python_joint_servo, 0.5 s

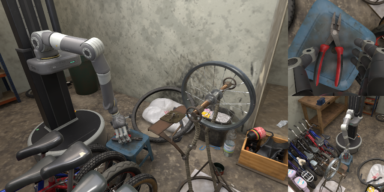R joints -12 89 11 99 27 -37 56, 511 184 286, 37 10 -92, 55 -82 14, 92, tips 0 -59 176, 30 56 178, 0 56 178, -30 57 178. Torso joints 578. Camera 1278 -492 1125, -58 68 -46, 78 63 -6
arm.servo_j([-0.202, 1.559, 0.197, 1.719, 0.477, -0.644, 0.986])
arm.gripper.move(0.092)
arm.move_thumb(0.000, -0.059, 0.176)
arm.move_index(0.030, 0.056, 0.178)
arm.move_middle(0.000, 0.056, 0.178)
arm.move_ring(-0.030, 0.057, 0.178)
torso.move(0.578)

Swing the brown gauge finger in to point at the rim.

arm.servo_j([-0.217, 1.299, 0.188, 1.929, 0.515, -0.573, 0.937])
arm.move_middle(0.000, 0.057, 0.178)
